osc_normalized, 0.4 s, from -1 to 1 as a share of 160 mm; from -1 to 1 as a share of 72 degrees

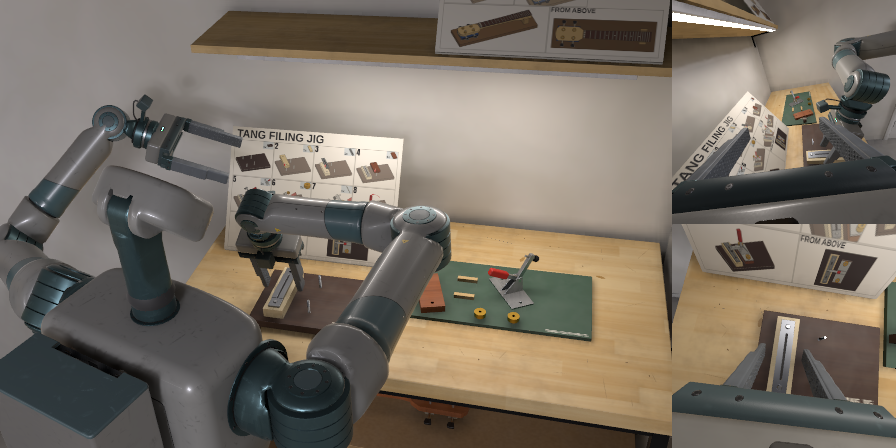R 558 178 58, 34 10 -94, 29 -96 0, 67. L 609 326 304, 42 -84 -34, -90 -42 -8, 128. Base. Camera -518 -696 1114, 69 47 -55, 53 -85 -6

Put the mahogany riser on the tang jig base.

[0.117, -0.258, 0.153, -0.003, 0.000, 0.035, -0.05, -0.001, 0.002, 0.000, 0.000, 0.000, 0.000, -1.00, 0.000, 0.000, 0.000]
